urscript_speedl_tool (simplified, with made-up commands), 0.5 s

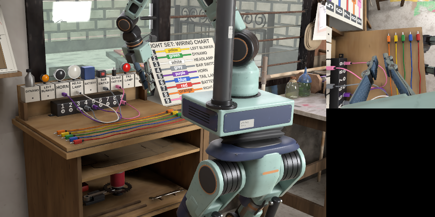R -56 390 1805, 26 91 32, 77 1 -64, 19. Camera 530, 0 26 97, 100 -1 0

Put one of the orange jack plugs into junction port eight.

speedl(in_tool([0.043, 0.055, 0.141, -0.16, 0.00, 0.33]), a=5)
rq_move(220)
